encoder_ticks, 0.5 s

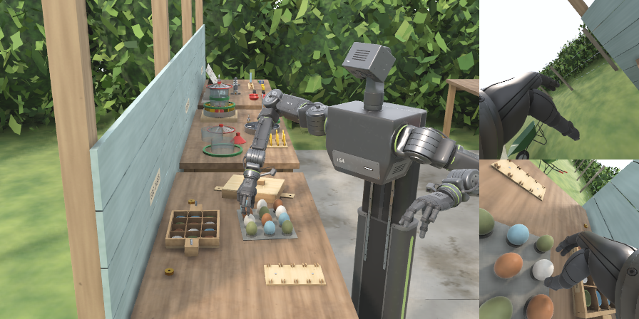R joints 75 108 -118 133 53 -20 10, 291 -350 83, 1 0 -100, 88 47 0, 53, tips 12 7 104, 20 73 105, 5 73 105, -9 34 55, -18 32 50. L joints 125 122 -116 136 61 -36 20, 419 400 322, 57 -5 -82, -81 7 -58, 81, tips 13 11 103, 20 -89 104, 5 -90 105, -8 -34 56, -18 -32 50. Torso joints 786. Base. Camera 1494 976 882, -62 -72 -32, -76 65 0
2901,3280,701,3559,2656,1824,2167,53,12,7,104,20,73,105,5,73,105,-9,34,55,-18,32,50,3469,3433,730,3598,2743,1642,2277,81,13,11,103,20,-89,104,5,-90,105,-8,-34,56,-18,-32,50,786,0,0,2048

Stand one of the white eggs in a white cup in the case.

2910,3276,680,3554,2629,1831,2191,54,12,6,104,20,73,105,5,73,105,-9,33,54,-18,32,50,3469,3433,732,3598,2744,1640,2277,81,13,10,103,20,-89,104,6,-90,105,-8,-34,56,-17,-32,51,785,0,0,2048
